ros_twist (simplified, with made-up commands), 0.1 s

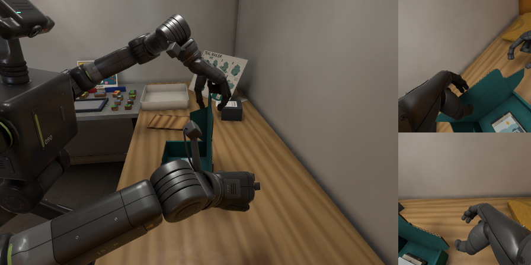R 644 -214 174, 0 71 -70, 100 0 0, 50, tips 15 14 124, 23 79 125, 6 79 125, -10 40 66, -22 39 60. L 605 -3 285, 0 0 -100, -100 9 0, 37, tips 15 -21 125, 24 -72 125, 7 -72 125, -9 -40 65, -21 -39 59. Base. Camera 573 -594 539, -1 86 -51, 100 0 -1

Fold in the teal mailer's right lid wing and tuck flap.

right_twist: {linear: {x: 0.018, y: 0.028, z: -0.004}, angular: {x: 0.01, y: 0.01, z: 0.08}}
right_gripper: {position: 0.050}
right_thumb: {thumb_x: 0.000, thumb_y: 0.000, thumb_z: 0.000}
right_index: {index_x: 0.000, index_y: 0.000, index_z: 0.000}
right_middle: {middle_x: 0.000, middle_y: 0.000, middle_z: 0.000}
right_ring: {ring_x: 0.000, ring_y: 0.000, ring_z: 0.000}
right_little: {little_x: 0.000, little_y: 0.000, little_z: 0.000}
left_twist: {linear: {x: -0.018, y: -0.011, z: -0.001}, angular: {x: 0.01, y: 0.01, z: 0.09}}
left_gripper: {position: 0.031}
left_thumb: {thumb_x: 0.001, thumb_y: -0.048, thumb_z: 0.000}
left_index: {index_x: 0.002, index_y: 0.054, index_z: 0.003}
left_middle: {middle_x: 0.000, middle_y: 0.050, middle_z: -0.007}
left_ring: {ring_x: 0.000, ring_y: 0.000, ring_z: 0.000}
left_little: {little_x: 0.000, little_y: 0.000, little_z: 0.000}
cmd_vel: {linear: {x: 0.000, y: 0.000}, angular: {z: 0.00}}
